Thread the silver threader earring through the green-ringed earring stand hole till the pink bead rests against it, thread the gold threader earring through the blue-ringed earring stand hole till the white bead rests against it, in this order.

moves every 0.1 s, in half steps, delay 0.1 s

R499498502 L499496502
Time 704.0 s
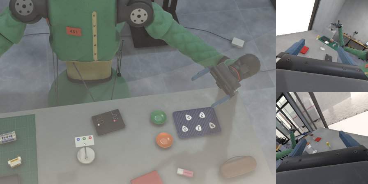C556 R385770370594507467466523409110e313859469 L575777438417507445445482581110e632872544

R498492503 L499490502
R498478503e505482496 L498478503e501480496
R498460503e505466496 L498462503e500464497
R498446503e506452495 L499446504e501450496
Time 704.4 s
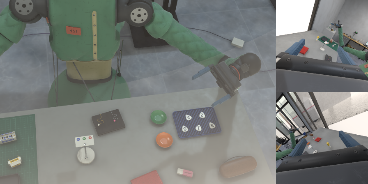C556 R385767370594507467466523409110e313858469 L575774438417507445445481581110e632871544

R498444503e506450492 L499442504e503446492
R499448502e505454494 L499448502e502450494
R499456502e505458496 L497454500e501456496
R499462502e506462499 L499462502e497460498
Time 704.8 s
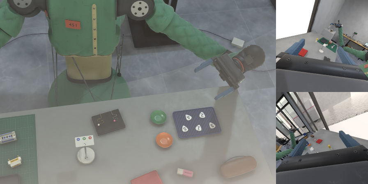C556 R385756370594507467466523409110e314847469 L575764438417507445445481581110e633860544

R499472502e506472502 L498470503e494470501
L498488503
hold
hold
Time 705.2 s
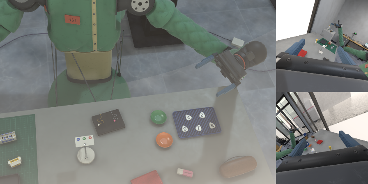C556 R385752370594507467466523409110e314842470 L575760438417507445445481581110e631855545

hold
hold
hold
L494496501
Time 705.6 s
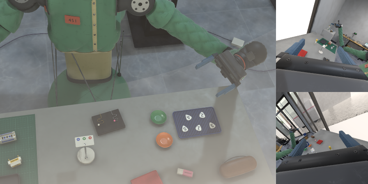C556 R385752370594507467466523409110e314841469 L575760438417507445445481581110e632855545

L487500498501500498500
L478504493502502497500e502492484
L470506490504504495500e501492478
L460510487504504495500e501490476
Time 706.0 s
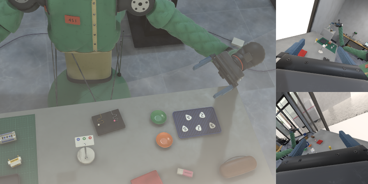C556 R385752370594507467466523409110e314841469 L572761437416509446445481582110e632854544

L451512486505504494500e502486474
L442514484506504492500e501484468
L436518482506504489500e501482466
L429522482506506489500e502480464
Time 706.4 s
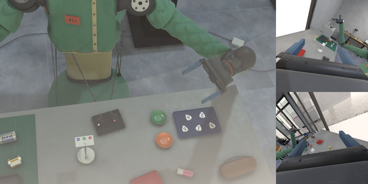C556 R385752370594507467466523409110e314841470 L560765432415517449447481583110e632851537

L426526482507506488500e503476460
L419530485508506486500e504474458
L417534488509506484500e502472457
R498496503 L413538490509506484500e501470456
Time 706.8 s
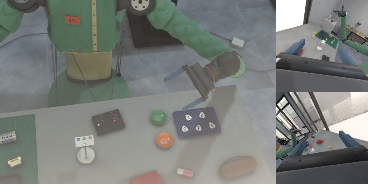C556 R385752370594507467466523409110e314841469 L545771429415526454449481584110e633847532

L415542494508506483500e501470458
L415546497509504482500e502468457
L417548501507504480500e501466456
L418552504507504480500e499464457
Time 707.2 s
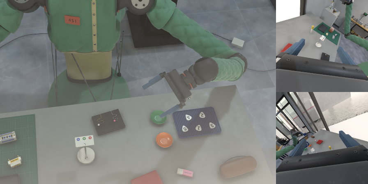C556 R385752370594507467466523409110e313841469 L527780427418539459449482584110e634840524

L422556507507504480500e500462460
L429560512507504480500e500464463
L432564517506504479500e500462463
L441564519506504479500e501460466
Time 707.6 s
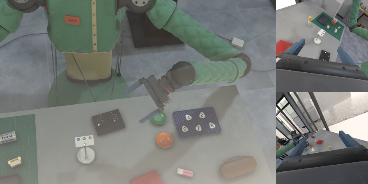C556 R385752370594507467466523409110e313841469 L510795428424554464450485585110e635829515

L449564522506502479500e499456467
L455564524506502479500e500460470
L463562527504502478500e500462473
L471560526504502481500e500466477
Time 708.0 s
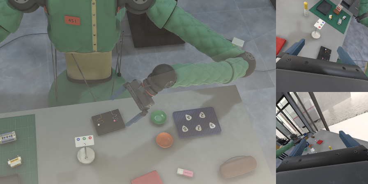C556 R385752370594507467466523409110e313841470 L500809432432566468449490586110e636820510

L478560526503502482500e502462481
L484558525503500482500e503464482
L488554526502500484500e501468486
L491550528504500485500e498472486
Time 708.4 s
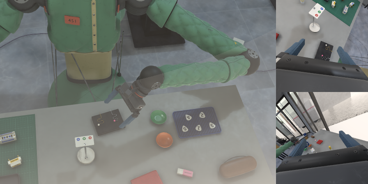C556 R385752370594507467466523409110e313841469 L496821437441575470449494586110e637812507

L497546528502500487500e500472490
L499542524502500487500e501472488
L502538521501500488500e502474491
L503532520502498491500e502478494
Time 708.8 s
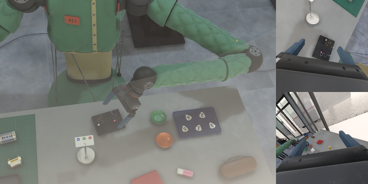C556 R385752370594507467466523409110e313841469 L495830442448580471448497586110e638807507

L504528518502498491500e500484493
L505522516503500492500e498490493
L505518514502500494500e499490494
L503512512e501490498
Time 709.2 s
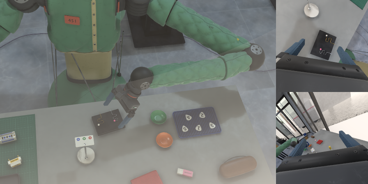C556 R385752370594507467466523409110e313841469 L496836445452583472448499585110e638803506

L503508510500500497500
hold
L500500503
hold
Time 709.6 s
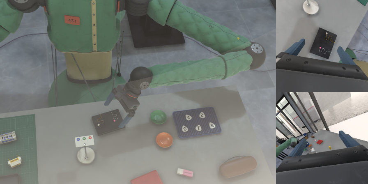C556 R385752370594507467466523409110e313841470 L496838446454584472448500585110e639801506

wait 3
L500496503
hold
L500496503
hold
hold
L500500503500500500460
L500506503500500500460
L502516501500500500460
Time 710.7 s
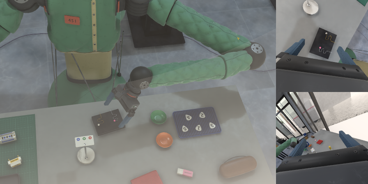C556 R385752370594507467466523409110e313841470 L496838446454584472448500585106e639801506

L502524501500500500460
L502530501500500500460
L500530503500500500470
L500522503
